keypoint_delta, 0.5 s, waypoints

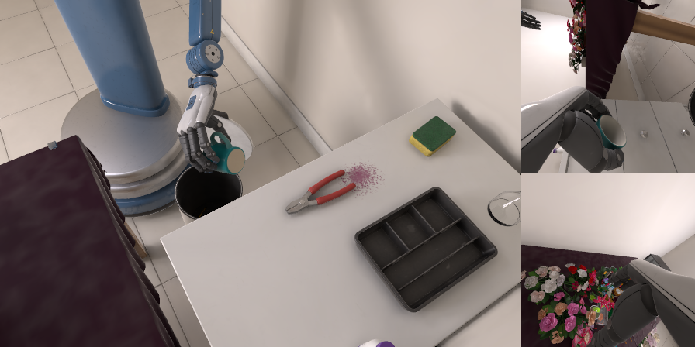R -690 391 142, 0 100 0, -25 0 -97, 136, tips 21 -15 175, 30 148 177, 6 149 178, -18 150 173, -40 147 146. L -105 882 573, 49 69 -53, 62 16 77, 69, tips 22 -18 176, 29 -107 178, 6 -109 178, -18 -109 172, -39 -105 155. Camera 1547, 2 86 51, 100 -2 0

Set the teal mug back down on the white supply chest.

R500500500501500500501500500 L535393452413543478490489495t499470495i499517497m500509498r500503500l500500500
